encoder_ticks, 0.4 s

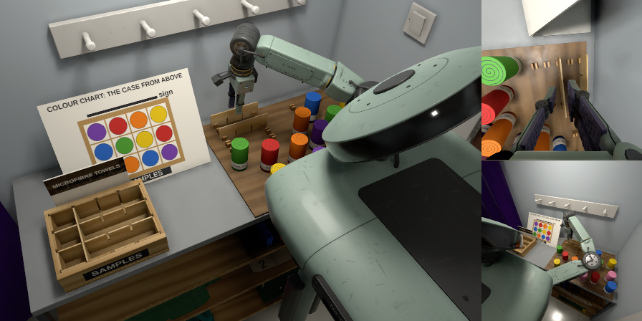R joints 58 106 -70 101 -77 100 -36, 724 -33 940, 16 0 -99, 98 -11 16, 20. Torso joints 544. Base. Camera -128 406 1709, 60 -32 -73, -45 -89 2
2703,3249,1256,3201,1174,3186,1638,20,544,0,0,2048

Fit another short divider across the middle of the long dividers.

2733,3224,1252,3186,1139,3180,1514,20,545,0,0,2048
